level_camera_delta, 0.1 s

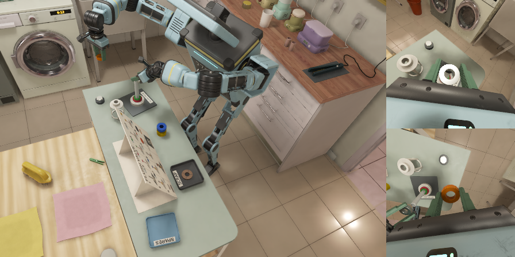R -380 970 1220, 0 100 0, -80 0 60, 40. L -190 1035 1159, -66 64 40, 53 1 85, 44. Base. Camera 1241, 8 78 62, 99 -11 0

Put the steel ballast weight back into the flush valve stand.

R500500500500500500494 L490504506500500500494 B500500500
